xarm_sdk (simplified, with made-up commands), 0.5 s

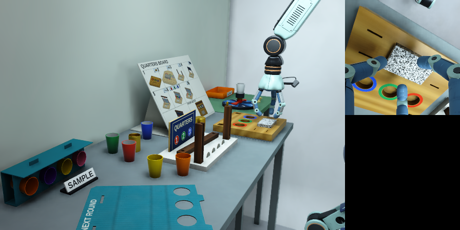R 323 26 70, -1 4 -100, 9 100 3, 52, tips 0 -35 146, 29 16 146, -30 16 146. Base. Camera 138 1308 398, 40 -88 -26, -91 -42 1
arm.set_servo_cartesian([323.1, 25.8, 70.0, 178.0, -0.6, 174.9])
arm.set_gripper_position(311)
arm.move_thumb(0.0, -34.7, 145.9)
arm.move_index(29.3, 16.2, 145.5)
arm.move_middle(-29.6, 16.3, 145.6)
base.move(0.0, 0.0, 0.0)

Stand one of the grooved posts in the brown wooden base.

arm.set_servo_cartesian([369.2, 107.9, 137.0, 178.8, -0.3, 187.7])
arm.set_gripper_position(351)
arm.move_thumb(0.0, -37.6, 146.9)
arm.move_index(32.2, 19.1, 146.6)
arm.move_middle(-32.2, 19.2, 146.5)
base.move(-0.1, 0.0, 0.0)
